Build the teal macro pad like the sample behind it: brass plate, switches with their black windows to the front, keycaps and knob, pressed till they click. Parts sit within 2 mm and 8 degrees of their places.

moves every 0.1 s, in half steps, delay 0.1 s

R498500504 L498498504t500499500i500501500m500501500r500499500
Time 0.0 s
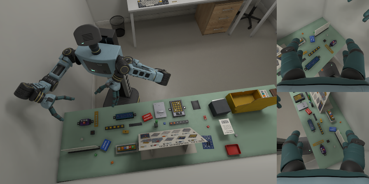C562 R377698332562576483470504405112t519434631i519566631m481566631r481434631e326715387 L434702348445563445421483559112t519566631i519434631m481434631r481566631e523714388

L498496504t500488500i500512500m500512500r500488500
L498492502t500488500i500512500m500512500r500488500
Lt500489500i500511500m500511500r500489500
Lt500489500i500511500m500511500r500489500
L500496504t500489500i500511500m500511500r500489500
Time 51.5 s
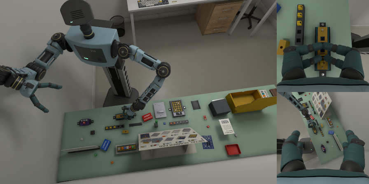C562 R377662332562576483470504405112t519434631i519566631m481566631r481434631e326678387 L449794352439579494490500600000t519506609i519492608m481490609r481510609e524699394

L496512500
L500510502
L502508502
L504506502
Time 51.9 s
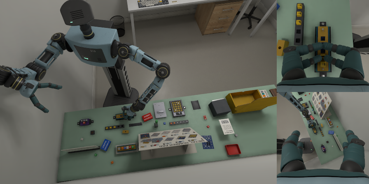C562 R377662331562576483470504405112t519434631i519566631m481566631r481434631e326678387 L448796352439579494490500600000t519506609i519492608m481490609r481510609e523700393

L502506502
hold
hold
hold
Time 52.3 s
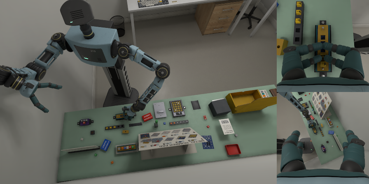C562 R377662332562576483470504405112t519434631i519566631m481566631r481434631e326678387 L449797352439579494490500600000t519506609i519492608m481490609r481510609e523701393

hold
hold
hold
L498500502
L494504502
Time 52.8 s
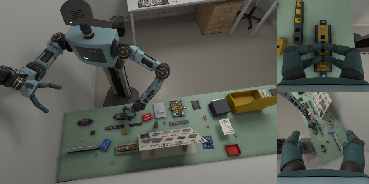C562 R377662332562576483470504405112t519434631i519566631m481566631r481434631e326678387 L449797352439579494490500600000t519506609i519492608m481490609r481510610e523701393

L492510502
L492512502
L492514502r500497498
L492516502
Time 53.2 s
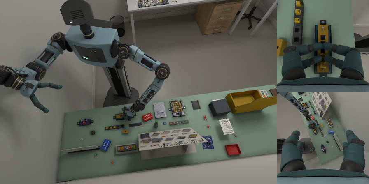C562 R377661332562576483470504405112t519434631i519566631m481566631r481434631e326678387 L448798352439579494490500600000t519506609i519492608m481490609r481510609e523702392

L492518502
L490520502
L488524502
L488526502
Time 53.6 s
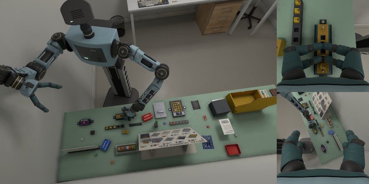C562 R377661332562576483470504405112t519434631i519566631m481566631r481434631e327678387 L448799352439579493490501600000t519506609i519492608m481490607r481511607e522702392

L488528502
L500500498500500500500
L500500500500500502500
hold
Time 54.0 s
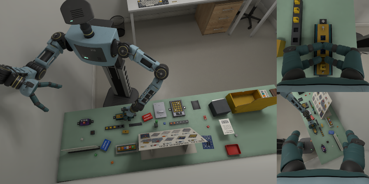C562 R376662332562576483470504405112t519434631i519566631m481566631r481434631e326678387 L448799352441581494490501600000t519506609i519492608m481490607r481511607e522702392

Lm500502501
hold
hold
L496490504500500504500
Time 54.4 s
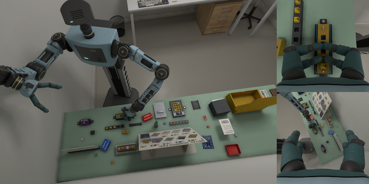C562 R377661332562576483470504405112t519434631i519566631m481566631r481434631e327678387 L448799352440580493490501599000t519506609i519492608m481491608r481511608e522702392

L492474500t500502500i500499500m500501500r500498500
L475462485502500500500t500507501i500494501m500496501r500503501
L455458466500500496500t500511501i500491501m500492501r500506501
L432468447500502490500i500491501m500492501r500507501
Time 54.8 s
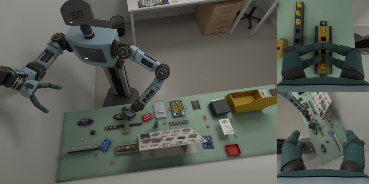C562 R377662331562576483470504405112t519434631i519566631m481566631r481434631e326678387 L445794350440580494490500599008t519512609i519488609m481488609r481513609e522701391

L414480433501500486500t500506500i500494500r500505500
L405490422501500484500
L403496420501500482500
L411504427501500484500
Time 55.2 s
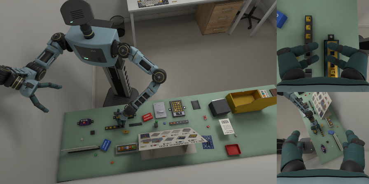C562 R377662331562576483470504405112t519434631i519566631m481566631r481434631e326678387 L431792338446584495491499600020t519518609i519482609m481482609r481518609e512706381

L424512437500500488500
L448522458498500492500
L469528477
L484522491
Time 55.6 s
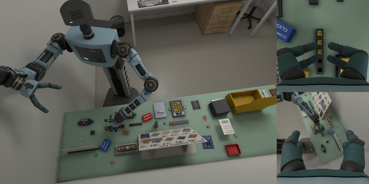C562 R377662331562576483470504405112t519434631i519566631m481566631r481434631e326678387 L421796329451587496491500600020t519518609i519482609m481482609r481518609e501711373

R500500504
hold
L500502502
hold
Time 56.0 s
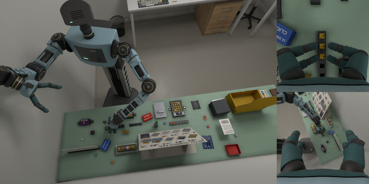C562 R377662332562576483470504405112t519434631i519566631m481566631r481434631e326678387 L420797329451587495491500600020t519518609i519482609m481482609r481518609e500712373

hold
L500508500500498500500
L502516498
L502524498
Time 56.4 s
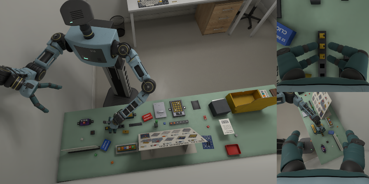C562 R377662332562576483470504405112t519434631i519566631m481566631r481434631e326678387 L421798328451587495490500600020t519518609i519482609m481482609r481518609e500713373

L502524500
L502520502
L500512502
hold
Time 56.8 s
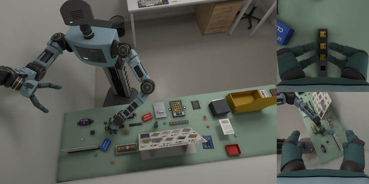C562 R377662331562576483470504405112t519434631i519566631m481566631r481434631e326678387 L421802328451587495490500599020t519518609i519482609m481482609r481518609e498715373

hold
hold
Lt500495500i500505500m500505500r500495500
hold
Lt500495500i500505500m500505500r500495500
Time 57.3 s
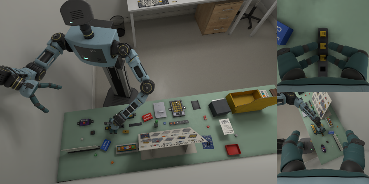C562 R377662332562576483470504405112t519434631i519566631m481566631r481434631e326678387 L421803328451587495490500599014t519515609i519485609m481485609r481515609e498715373

Lt500495500i500505500m500500499r500501500
Lt500495499i500505500m500500499
Lt500495499i500505500
Lt500495500i500505500
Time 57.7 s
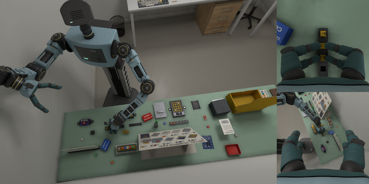C562 R377662331562576483470504405112t519434631i519566631m481566631r481434631e326678387 L421803328451587495490500599004t519510609i519490609m481485609r481515609e498715373

Lt500495500i500505500
Lt500500499i500501499m500502499r500497499
Lt500499499i500502498m500504499r500495499
Li500503498m500504499
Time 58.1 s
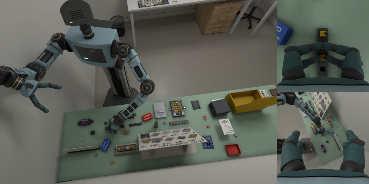C562 R377662332562576483470504405112t519434631i519566631m481566631r481434631e326678387 L421803328451587495490500599000t519507609i519493609m481486609r481514609e498715373

Lt500498499i500504498m500504499r500496499
Lt500499499i500502498m500502499r500499499
Lr500499499
Li500502499m500501500
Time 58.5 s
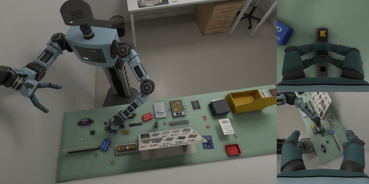C562 R377662332562576483470504405112t519434631i519566631m481566631r481434631e326678387 L421802328451587495490500599000t519506608i519493609m481490608r481511608e498715373

Lt500498499
hold
hold
hold
hold
Lt500499499
hold
hold
hold
hold
Lt500499499
Li500502498
hold
hold
Li500501499
Lt500500499
hold
hold
Lt500499500
hold
hold
hold
Li500502499
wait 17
Lt500498499
Li500502499
hold
Lt500499500
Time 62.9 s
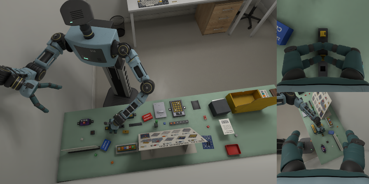C562 R377662332562576483470504405112t519434631i519566631m481566631r481434631e326678387 L421802328452587495490500599000t519506608i519493609m481490608r481511607e498715373

hold
hold
Lt500499499
hold
hold
hold
hold
hold
hold
hold
hold
hold
hold
hold
hold
hold
hold
Li500501499
hold
hold
hold
hold
hold
hold
Li500502499
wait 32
L500498502
hold
L500496502
L500494502
hold
L498494502
hold
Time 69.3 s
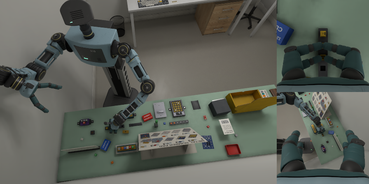C562 R377662331562576483470504405112t519434631i519566631m481566631r481434631e326678387 L421802328451587495490500599000t519506608i519493609m481490608r481511607e498714373

hold
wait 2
Lt500502500i500499499m500499500r500501501
Lt500507500i500494500m500496501r500503501
Lt500509500i500491500m500495501r500505501
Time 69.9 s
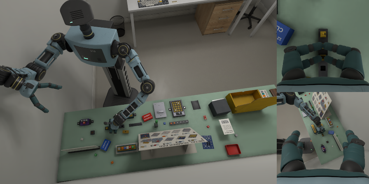C562 R377662332562576483470504405112t519434631i519566631m481566631r481434631e326678387 L421802328451587495490500599001t519509609i519492608m481489608r481511608e498714373

Lt500508501m500495501r500504501
hold
Lt500501500
L500502502
L500504502
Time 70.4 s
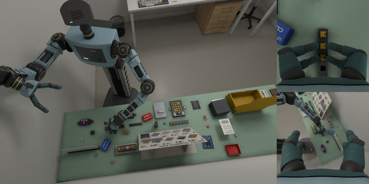C562 R377662332562576483470504405112t519434631i519566631m481566631r481434631e326678387 L421802328451587495490500599016t519516609i519484609m481484609r481515609e498714373

hold
hold
L500500504
hold
hold
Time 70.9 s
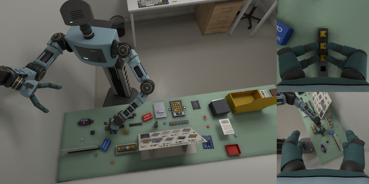C562 R377662332562576483470504405112t519434631i519566631m481566631r481434631e326678387 L421802328451587495490500599016t519516609i519484609m481484609r481515609e498715373

hold
Lt500495500i500505500m500505500r500495500
hold
Lt500495500m500505500r500495500
Lt500495500i500505500m500505500r500495500
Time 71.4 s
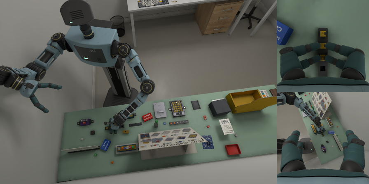C562 R377662332562576483470504405112t519434631i519566631m481566631r481434631e326678387 L421802328451587495490500599006t519511609i519489609m481488609r481511609e498715373

Lt500495500i500505500m500500499r500501500
Lt500495500i500505500m500499499
Lt500496500i500505500m500499499
Lt500500499i500501499m500503499r500497499
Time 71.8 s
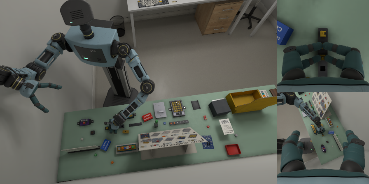C562 R377662331562576483470504405112t519434631i519566631m481566631r481434631e326678387 L421802328451587495490500599000t519507609i519493609m481489609r481511609e498715373

Li500501498m500504498r500496498
Lm500504499
Lt500499499i500502499m500504499r500496499
Lt500497499i500503498m500505498r500495498
Lt500498500i500501499m500503499r500497499
hold
Li500501499
L498492502
L498478502
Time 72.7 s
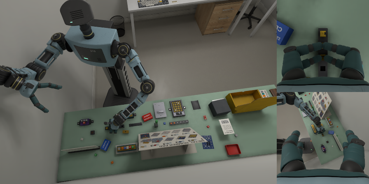C562 R377662332562576483470504405112t519434631i519566631m481566631r481434631e326678387 L421802328452587495490500599000t519506609i519493608m481490609r481510609e498715373

L506462510e518476499
L521448523500500504500
L542446546500500508500
L562454566500500512500
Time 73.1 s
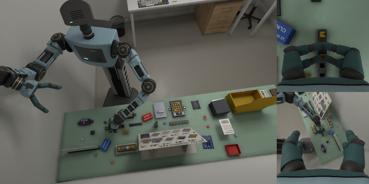C562 R377662331562576483470504405112t519434631i519566631m481566631r481434631e326678387 L424795331450587495490500599000t519506609i519493608m481490609r481510609e504710375

L575464581499500516500
L583474589499502518500
L581484585499502518500
L573494579499502514500
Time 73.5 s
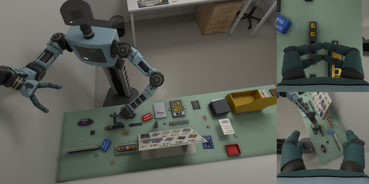C562 R377662332562576483470504405112t519434631i519566631m481566631r481434631e326678387 L436790344443582494490500600000t519506609i519493608m481490609r481510609e518703386

L556510560500500510500
L535524539500500506500
L515526521
L506518508
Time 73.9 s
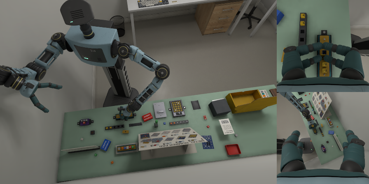C562 R377662332562576483470504405112t519434631i519566631m481566631r481434631e326678387 L443792351439579494490500600000t519506609i519493608m481490609r481510609e523700392

hold
hold
hold
hold
L498504502
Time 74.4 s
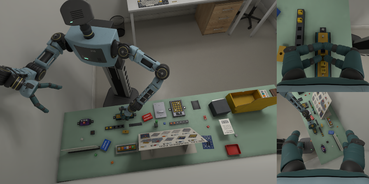C562 R377662332562576483470504405112t519434631i519566631m481566631r481434631e326678387 L444794352439579494490500600000t519506609i519493608m481490609r481510609e522701392

L498510502
L498514502
L500512504
L502508504
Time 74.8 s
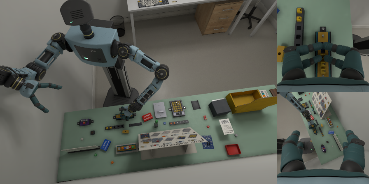C562 R377662331562576483470504405112t519434631i519566631m481566631r481434631e326678387 L444796352439579494490500600000t519506609i519493608m481490609r481510609e522702391

L504506502
L502504502
hold
L498502502
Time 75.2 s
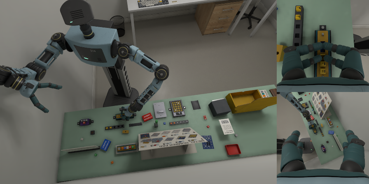C562 R377662332562576483470504405112t519434631i519566631m481566631r481434631e326678387 L444797352439579494490500600000t519506609i519493608m481490609r481510609e522702391

hold
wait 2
L498500502
L496504502
L494510502
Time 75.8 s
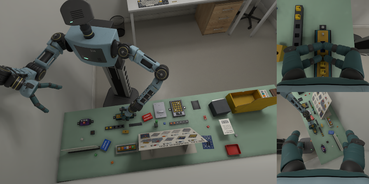C562 R377662332562576483470504405112t519434631i519566631m481566631r481434631e326678387 L444797352439579494490500600000t519506609i519493608m481490609r481510609e522703391

L492514502
L492514502
L490516502
L490520502
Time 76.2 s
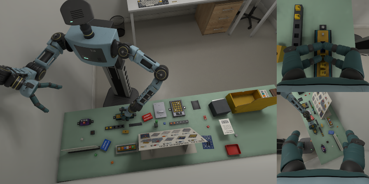C562 R377662332562576483470504405112t519434631i519566631m481566631r481434631e326678387 L443799352439579494490500600000t519506609i519493608m481490608r481510608e521704391

L488522502
L488526502
L486528501
L486528501
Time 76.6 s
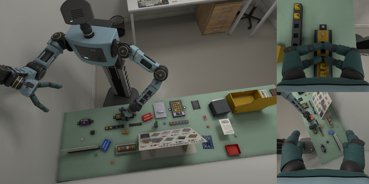C562 R377661332562576483470504405112t519434631i519566631m481566631r481434631e326678387 L443799351440580493490501599000t519506609i519493608m481490605r481511605e520704390

L500500500500500500500
L500500502500500502500
hold
L496502502
